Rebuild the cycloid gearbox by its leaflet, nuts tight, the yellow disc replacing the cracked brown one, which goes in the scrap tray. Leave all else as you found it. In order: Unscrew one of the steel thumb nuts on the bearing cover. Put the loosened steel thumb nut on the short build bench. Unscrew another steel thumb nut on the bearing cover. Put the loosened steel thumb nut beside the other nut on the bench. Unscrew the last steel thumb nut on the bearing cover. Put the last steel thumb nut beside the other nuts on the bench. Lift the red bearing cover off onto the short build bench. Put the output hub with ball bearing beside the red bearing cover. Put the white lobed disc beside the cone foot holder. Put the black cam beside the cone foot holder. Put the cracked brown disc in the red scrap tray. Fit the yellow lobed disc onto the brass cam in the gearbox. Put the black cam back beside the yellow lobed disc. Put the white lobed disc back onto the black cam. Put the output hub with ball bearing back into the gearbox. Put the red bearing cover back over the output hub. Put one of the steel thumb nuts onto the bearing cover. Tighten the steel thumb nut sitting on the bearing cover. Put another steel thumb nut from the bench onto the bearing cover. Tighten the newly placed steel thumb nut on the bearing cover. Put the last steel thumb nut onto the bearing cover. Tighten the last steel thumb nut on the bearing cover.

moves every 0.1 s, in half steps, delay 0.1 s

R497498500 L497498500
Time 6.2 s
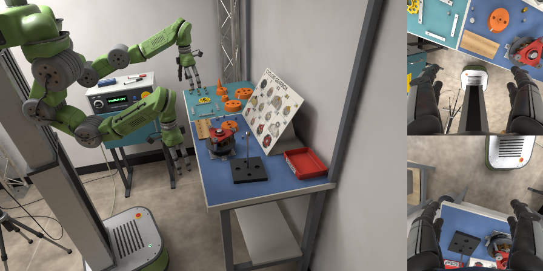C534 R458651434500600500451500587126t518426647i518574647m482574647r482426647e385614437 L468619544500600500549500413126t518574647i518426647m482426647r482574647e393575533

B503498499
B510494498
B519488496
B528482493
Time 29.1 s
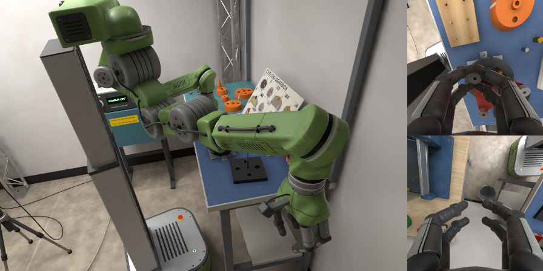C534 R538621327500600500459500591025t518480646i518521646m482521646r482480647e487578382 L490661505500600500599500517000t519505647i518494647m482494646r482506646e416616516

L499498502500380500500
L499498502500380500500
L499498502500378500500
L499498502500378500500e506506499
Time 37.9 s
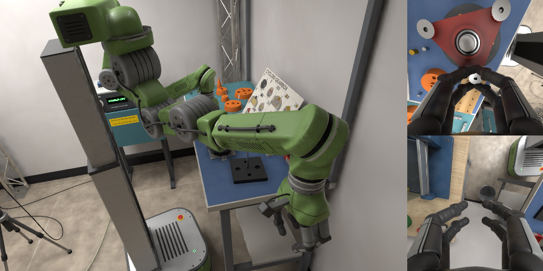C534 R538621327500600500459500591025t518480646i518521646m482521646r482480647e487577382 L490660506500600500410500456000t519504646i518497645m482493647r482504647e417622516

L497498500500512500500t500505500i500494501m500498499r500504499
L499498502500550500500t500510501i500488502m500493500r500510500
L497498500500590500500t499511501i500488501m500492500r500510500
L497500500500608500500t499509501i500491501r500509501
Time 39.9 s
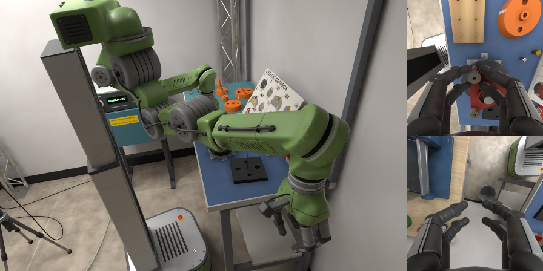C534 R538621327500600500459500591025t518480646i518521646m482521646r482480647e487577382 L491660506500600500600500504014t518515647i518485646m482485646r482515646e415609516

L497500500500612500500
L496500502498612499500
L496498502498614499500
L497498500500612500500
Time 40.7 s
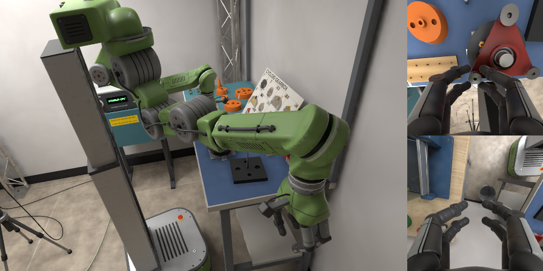C534 R538621327500600500459500591025t518480646i518521646m482521646r482480647e487577382 L491660505500600500497500400014t518515647i518485646m482485646r482515646e414605516

L496498502
hold
hold
Re501498498 L499500502500498500500t500497500i500502500m500502500r500497500e503510500
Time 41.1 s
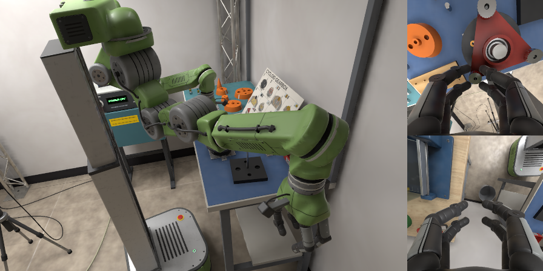C534 R538621327500600500459500591025t518480646i518521646m482521646r482480647e487577382 L490660506500600499476499403014t518515647i518485646m482485646r482515646e414605516

L499500502501496498500t500495500i500504500m500505500r500495500
L497498500501494498500t500495500i500504500
L497498500500494500500t500495500i500504500m500505500r500495500
L497500500500494500500t500495500i500505500m500505500r500495500
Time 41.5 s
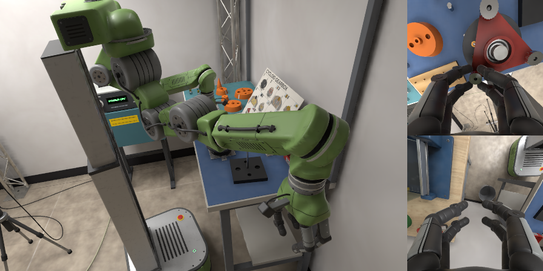C534 R538621327500600500459500591025t518480646i518521646m482521646r482480647e487577382 L491660506501600500479500402006t518510647i518488646m482489646r482512647e414607516

L497500500500494500500t500495500m500505500r500494500
L497498500500496500500i500505500m500501500r500494500
L499498502500488500500i500505500m500500499
L499500502500448500500t500496498i500506498m500507497r500493497
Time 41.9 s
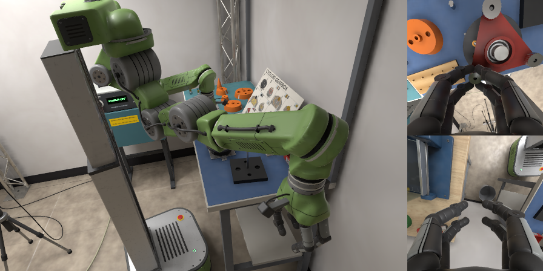C534 R538621327500600500459500591025t518480646i518521646m482521646r482480647e487577382 L490660505500600500484500401000t518506647i518492647m482491647r482508648e414607516

L499500502500404500500t500492496i500510495m500513495r500489494
L499498502500384500500t500489495i500513493m500516494r500487493
L499498502500380500500m500515494r500487493
L499498502500378500500
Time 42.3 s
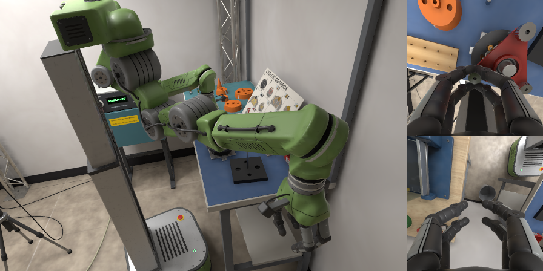C534 R538621327500600500459500591025t518480646i518521646m482521646r482480647e487577382 L490661505500600500550500413000t518505647i518494646m482494646r482505646e415610516

L499498502500378500500
L499498502500378500500
L499498502500380500500
L499498502500380500500
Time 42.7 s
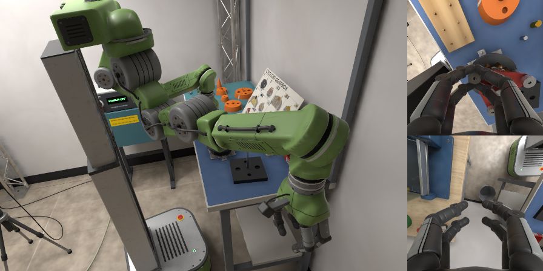C534 R538621327500600500459500591025t518480646i518521646m482521646r482480647e487577382 L490660505500600500599500484000t518504647i518493646m482494646r482505646e416615516

L499498502500378500500
L499498502500380500500
L497498500500380500500e506506499
L497498500500380500500e503496500
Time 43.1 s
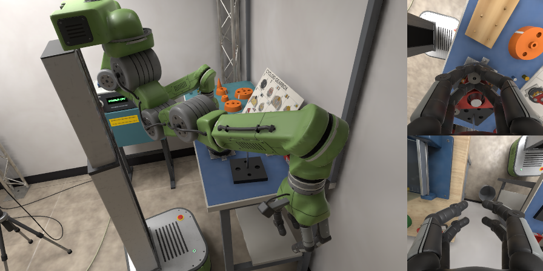C534 R538621327500600500459500591025t518480646i518521646m482521646r482480647e487577382 L490660506500600500567500574000t519504647i518493646m482494646r482505646e417620516

L497498500500380500500e503496500
L499498502500380500500e504498498
L500498500500378500500e504498498
L500498500500378500500i500513494
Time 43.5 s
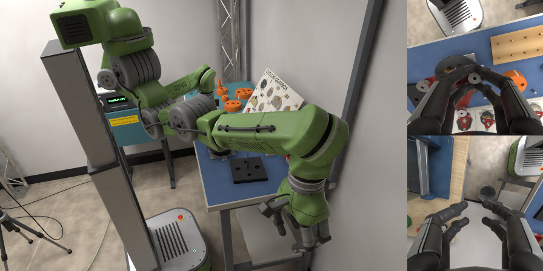C534 R538621327500600500459500591025t518480646i518521646m482521646r482480647e487577382 L490660506500600500496500600000t519504647i518493646m482494646r482505646e417620516

L499498502500378500500e503504500
L499498502500380500500e500496500
L499498502500380500500e500496500
L499498502498378499500e500502500
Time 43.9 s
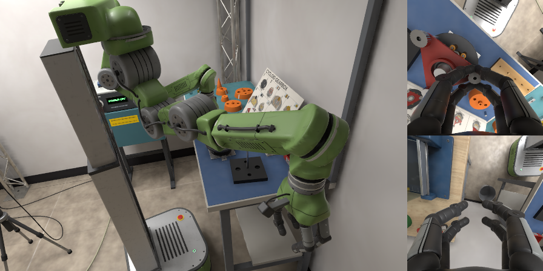C534 R538621327500600500459500591025t518480646i518521646m482521646r482480647e487577382 L490660506499600500414499551000t519504647i518493646m482494646r482506646e417620516

L499498502498378499500e500504500
L499498502500380500500
L499498502500388500500
L499498502501428498500
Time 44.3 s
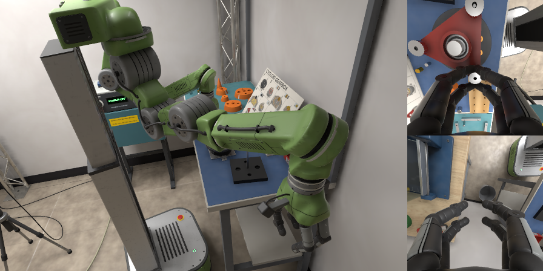C534 R538621327500600500459500591025t518480646i518521646m482521646r482480647e487577382 L490660505500600500406499467000t519504647i518493646m482495646r482506646e418622516

hold
L499498502500496500500
hold
hold
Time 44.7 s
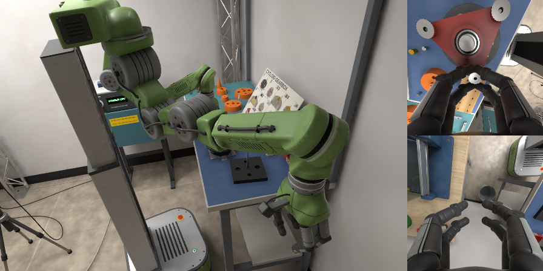C534 R538621327500600500459500591025t518480646i518521646m482521646r482480647e487577382 L490660505500600500411500455000t519505647i518493646m482495646r482506647e418623516

L499500502500504500500
L499500502500510500500t500498497i500506496m500505496r500494496
L499500502500536500500t500510499i500492499m500491499r500508499
L499500502498564499500t500518500i500483500m500482500r500517500
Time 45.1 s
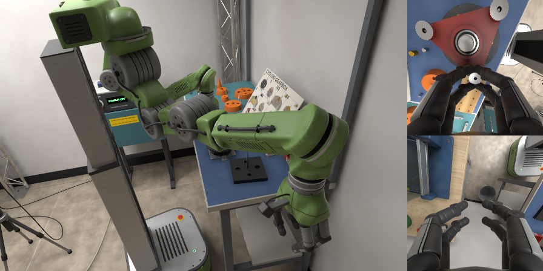C534 R538621327500600500459500591025t518480646i518521646m482521646r482480647e487577382 L490660506500600500408500460000t519506646i518493646m482495646r482507646e418623516

L497500500498576499500t500518501i500483502m500482502r500517501
L497498500500578500500t500512501i500488501r500513501
L496500502500576500500t500504500r500506500
L497498503500576500500r500502500
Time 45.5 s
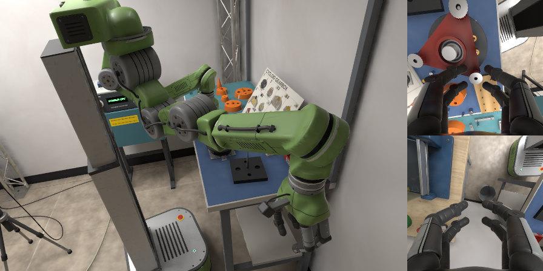C534 R538621327500600500459500591025t518480646i518521646m482521646r482480647e487577382 L491660506500600500402500521032t519525647i518477646m482477647r482524647e417620516

L501500506500576500500m500499500
L505500507500578500500
L508500509500578500500
L511498506500576500500
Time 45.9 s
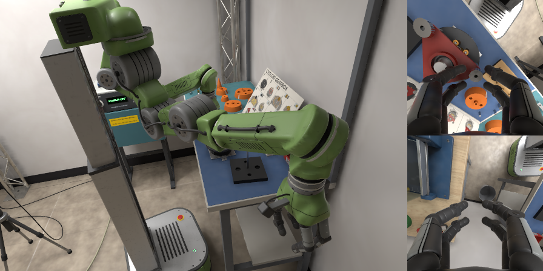C534 R538621327500600500459500591025t518480646i518521646m482521646r482480647e487577382 L492661507499600500429499570033t519524646i518476646m482476647r482525647e418617516

L513498503500576497500
L513498500500572497500
L507498501500546500500
Le500480500
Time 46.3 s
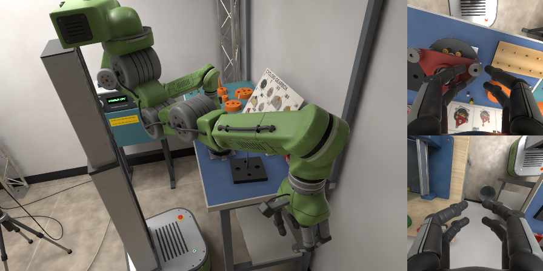C534 R538621327500600500459500591025t518480646i518521646m482521646r482480647e487577382 L495660507500600500469500595033t519524646i518476646m482476647r482525647e420615516

hold
hold
L496500499500496500500t500498500i500502500m500504500r500497500
Lt500492500i500508500m500506500r500492500
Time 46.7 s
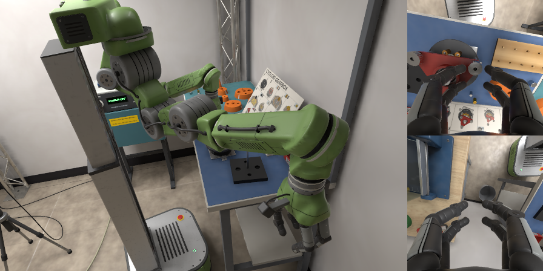C534 R538621327500600500459500591025t518480646i518521646m482521646r482480647e487577382 L495660507499600500469500595032t519524646i518476646m482476647r482524647e420614516

L496500502500494497500t500495500i500504500r500495500
L497500503500494497500t500495500i500505500m500506500r500495500
Re501502498 L496500502500494500500t500499500i500501500m500502500r500499500e500494500
L496500502500488500500t500494498i500508497m500508497r500493497
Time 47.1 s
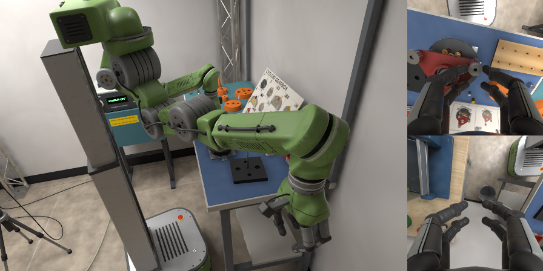C534 R538621327500600500459500591025t518480646i518521646m482521646r482480647e487577382 L495661507500600500466500594023t519520647i518480647m482482647r482518647e419614516

L494500508500448500500t500490496i500515494m500513494r500486494
L490500512500406500500t500487495i500519493m500516493r500483493
L484498513500386500500
L483498512500382500500t500486495r500493498
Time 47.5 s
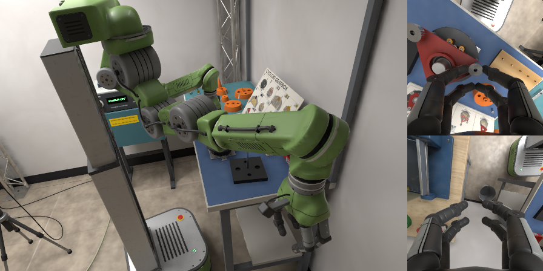C534 R538621327500600500459500591025t518480646i518521646m482521646r482480647e487577382 L493661509500600500420500560020t518518646i518482646m482494642r482506642e418617516

L481498508500382500500
L481498505500382500500t500487495
L480498499500382500500i500518493e490518500
L481500495500382500500e490514500
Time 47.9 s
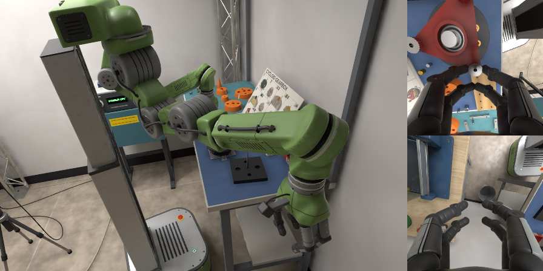C534 R538621327500600500459500591025t518480646i518521646m482521646r482480647e487577382 L489660510500600500403500478020t519518646i518482646m482494642r482506642e416621516

L483500492500382500500
L485498490500390500500
L491498492500430500500
L497500497500474500500
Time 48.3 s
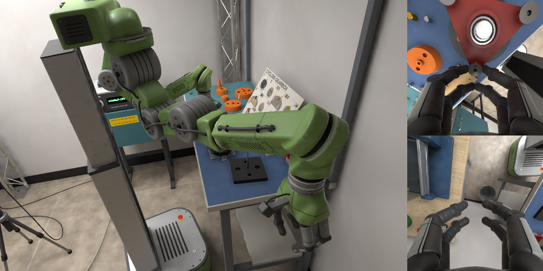C534 R538621327500600500460500591025t518480646i518521646m482521646r482480647e487577382 L487660508500600500440500420020t518518646i518482646m482494642r482506642e415624516

hold
hold
L497496503
L499492502
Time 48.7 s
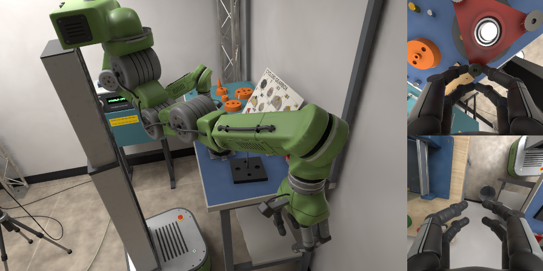C534 R538621327500600500459500591025t518480646i518521646m482521646r482480647e487577382 L487660508500600500444500417020t518518646i518482646m482494642r482506642e415625516

L497490500
L497486500
L499474502
L500464500500506500500
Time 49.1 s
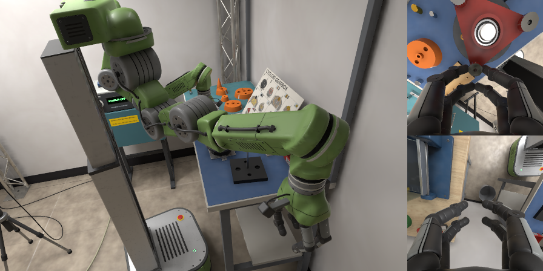C534 R538621327500600500459500591025t518480646i518521646m482521646r482480647e487577382 L487658508500600500444500417020t518518646i518482646m482494642r482506642e415623516

L506468499500524500500
L514476498500544500500
L528486497500570500500
L537492496500590500500
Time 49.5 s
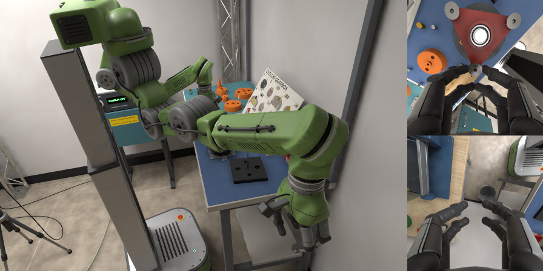C534 R538621327500600500459500591025t518480646i518521646m482521646r482480647e487577382 L489652508500600501426500432020t518518646i518482646m482494642r482506642e417617516

L541498494498602499500
L541498494498606499500
L541498494498608499500
L541496494498610499500
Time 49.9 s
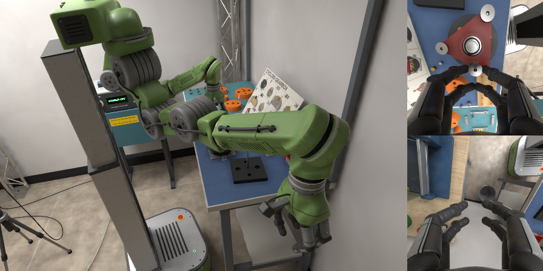C534 R538621327500600500459500591025t518480646i518521646m482521646r482480647e487577382 L500652506499600500401499511020t518518646i518482646m482494642r482506642e427612515

L543498494500610497500
L543498494500608497500
L542498495498608499500
L542500495500610500500
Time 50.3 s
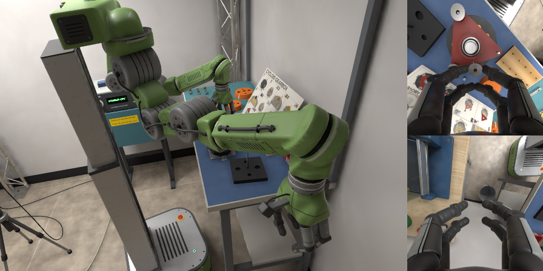C534 R538621327500600500459500591025t518480646i518521646m482521646r482480647e487577382 L509652504499600500439500579020t518518646i518482646m482494642r482506642e435607514

L541502494500610497500
L541504494500608497500
L541508494498608499500
L542514493498608499500
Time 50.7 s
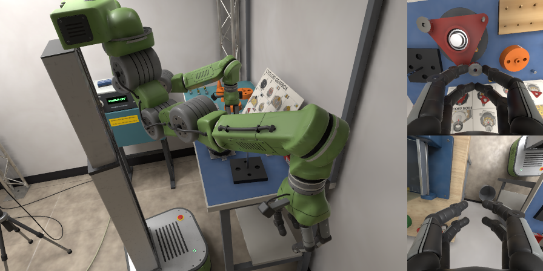C534 R538621327500600500459500591025t518480646i518521646m482521646r482480647e487577382 L518653503499600500505500600020t518518646i518482646m482494642r482506642e441604513

L542524495500608497500
L542534495500608497500
L541550494500604497500
Re501502498 L536564493500598497500e539488493
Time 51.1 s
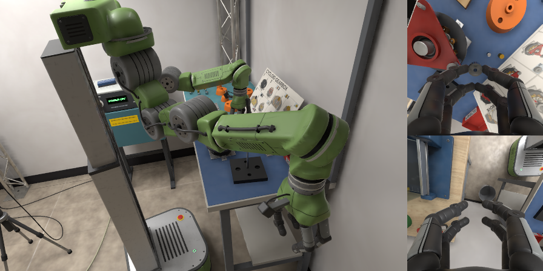C534 R538621327500600500459500591025t518480646i518521646m482521646r482480647e487577382 L527659502499600500575501566020t518518646i518482646m482494642r482506642e450600512

Re503500497 L527580496500578497500e532508495
L517588498500552497500
L506580499500528497500
L503556500
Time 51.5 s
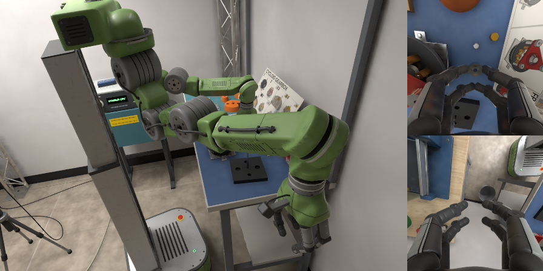C534 R538621327500600500459500591025t518480646i518521646m482521646r482480647e487577382 L533678501499600500598501520020t518518646i518482646m482494642r482506642e458603511

L496544502500502497500
L496532502i499518493
L499520502i499518493
L497512500i499518493
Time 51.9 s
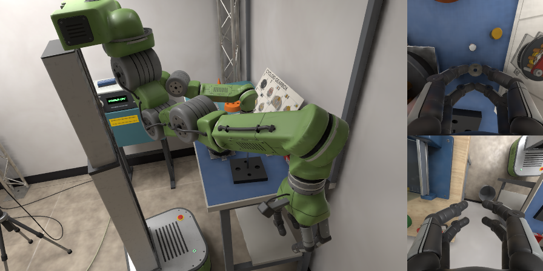C534 R538621327500600500459500591025t518480646i518521646m482521646r482480647e487577382 L534686501500600500598500519020t518518646i518482646m482494642r482506642e459606510

L496504502i499518493
L496500502i499518493
Li499518493
Li499518493
Lt500490497i499514495m500505498r500496498
Lt500497499i500505499m500502500r500499500
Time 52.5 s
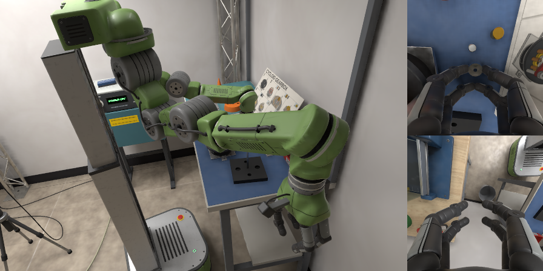C534 R538621327500600500459500591025t518480646i518521646m482521646r482480647e487577382 L533686501500600500598500519020t518518646i518482646m482494642r482506642e458606511

Lt500501500i500499500m500499500r500501500
Lt500501500i500499500m500499500r500501500
Lt500502500i500498500m500498500r500502500
Lt500502500i500498500m500498500r500502500
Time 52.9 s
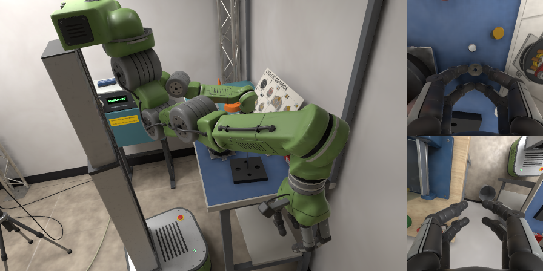C534 R538621327500600500459500591025t518480646i518521646m482521646r482480647e487577382 L533686501500600500598500519024t518520647i518480647m482492643r482507643e458606511

Lt500505500i500495500m500492501r500508501
Li500495500m500487503r500513503
Li500497500m500487503r500513503
Lm500490502r500510502
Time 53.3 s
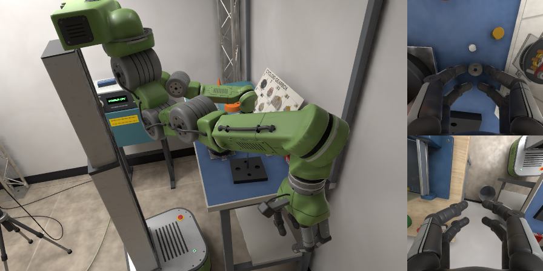C534 R538621327500600500459500591025t518480646i518521646m482521646r482480647e487577382 L533686501500600500598500519032t518524647i518476647m482486644r482514644e458606511

Lm500494501r500506501
Lr500504501
hold
hold
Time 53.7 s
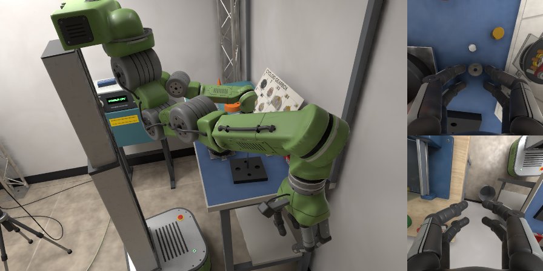C534 R538621327500600500459500591025t518480646i518521646m482521646r482480647e487577382 L533686501500600500598500519034t518525647i518475647m482475646r482525646e458606511

L497482500t500495500i500505500m500504500r500495500
L497462500r500495500
L497438500t500495500i500505500m500504500r500495500
L496420502500504500500t500496500i500504500m500504500r500496500
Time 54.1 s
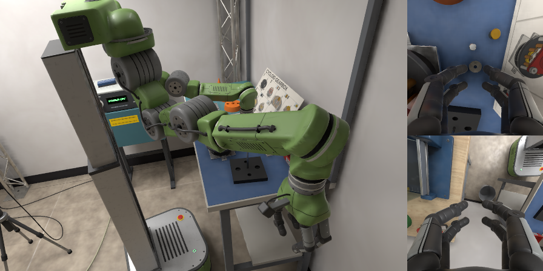C534 R538621327500600500459500591025t518480646i518521646m482521646r482480647e487577382 L533679501500600500598500519025t518520647i518479647m482479646r482521646e457604511

L496404502500510500500t500497499i500503499r500497499
L494392501499516502500t500492497i500511496m500510497r500490496
L491388498500528503500t500499500i500501500m500501500r500499500
L487396497502542501500t500495499i500507498m500507498r500493498e500456497
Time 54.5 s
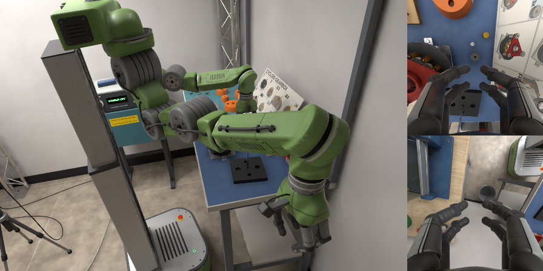C534 R538621327500600500459500591025t518480646i518521646m482521646r482480647e487577382 L533660501501600499599499511012t518514645i518486645m482485645r482514644e456599511

L483418496502558501500t500503502i500496502m500497502r500504502e497472497
L480440497500576503500t500503501e494480498
R496498502 L475468496500594503500
L472486493500606500500r500502501e484496497
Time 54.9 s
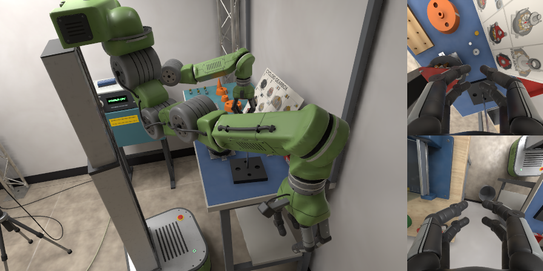C534 R538621327500600500459500591025t518480646i518521646m482521646r482480647e487577382 L529644500500600500589500455018t518517647i518483646m482483647r482517646e453591511

Re503504497 L469498493500612500500e480500497
L469498493500614500500e481504498
L469498493502612501500e481508498
L469500493502612501500e481512498
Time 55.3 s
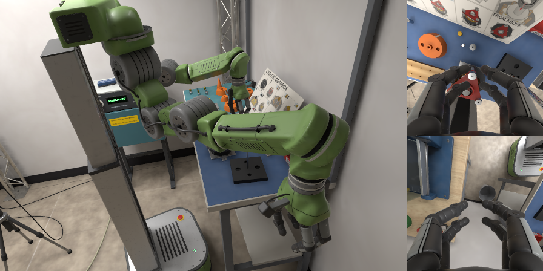C534 R538621327500600500459500591025t518480646i518521646m482521646r482480647e487577382 L524644498500600500538500407018t518518647i518483646m482483647r482518647e448592511

L472498493499612502500e483506499
L474500494499606502500e483506499
L477504494500590500500e486506499
L480514497500570500500e488508498
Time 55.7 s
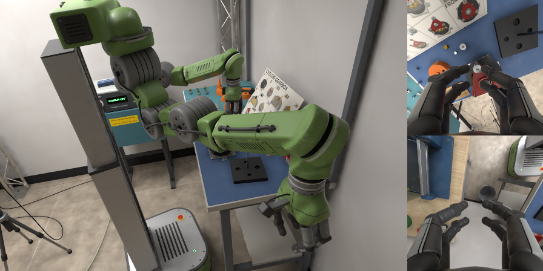C534 R538621327500600500459500591025t518480646i518521646m482521646r482480647e487578382 L518645496500600500454500411019t518518647i518483646m482483647r482518647e443594510

L486534499500548500500e493514499
L490554500500530500500
L494556501500514500500
L497550500
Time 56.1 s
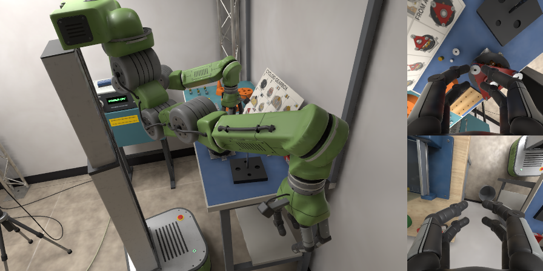C534 R538621327500600500459500591025t518480646i518521646m482521646r482480647e487578382 L516653496500600500434500425019t518518647i518483646m482483647r482518647e441597510

L499540502
L497532500
L496516502
L496504502
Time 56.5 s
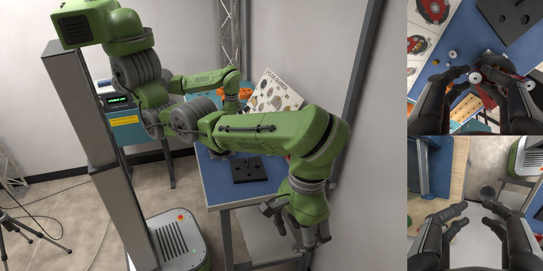C534 R538621327500600500459500591025t518480646i518521646m482521646r482480647e487578382 L516661496500600500433500426019t518518647i518483646m482483647r482518647e440602511

hold
hold
L497498500500498500500t500495500i500505500m500505500r500495500
L497498500500496500500
L499498502500494500500t500495500m500505500r500495500
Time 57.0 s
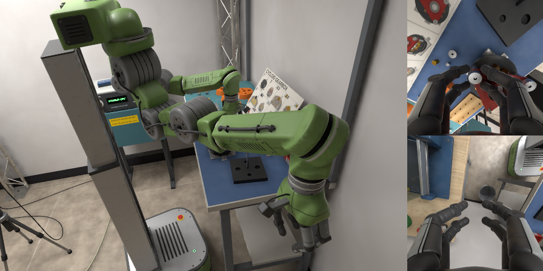C534 R538621327500600500459500591025t518480646i518521646m482521646r482480647e487578382 L516661496500600500434500425017t518517647i518484646m482483647r482517647e440602511

L499500502500494500500t500495500i500505500m500506500r500495500
L497500500500494500500t500495500i500505500m500505500r500495500
L496498502500494500500t500495500i500505500m500506500r500495500
L496498502500496500500t500495500i500505500m500506500r500494500
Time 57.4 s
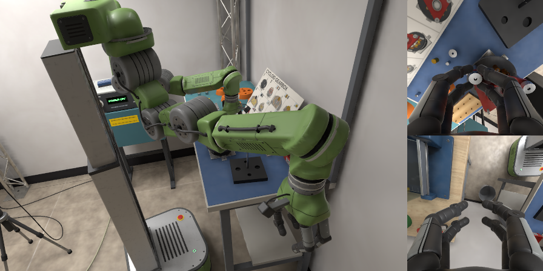C534 R538621327500600500459500591025t518480646i518521646m482521646r482480647e487578382 L516661496500600500437500422004t518510647i518490647m482490647r482511647e440602511

L497498500500496500500t500498500i500503500m500502500r500497500
L497500500500494500500t500497498i500505498m500505497r500494497
L497500500498486499500t500494496i500510495m500510494r500490494
L499498502498448499500i500509495r500491495
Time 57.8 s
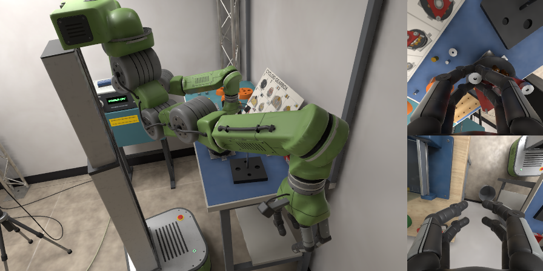C534 R538621327500600500459500591025t518480646i518521646m482521646r482480647e487578382 L516661496500600500440500420000t519507647i518493647m482493647r482507647e441602510

L499498502500408500500t500494497m500510496r500491496
L497498500500388500500t500493497i500509496m500510496
L497498500500384500500i500510496m500511495r500490496
L497498500500382500500t500492497i500511495m500513494r500489495
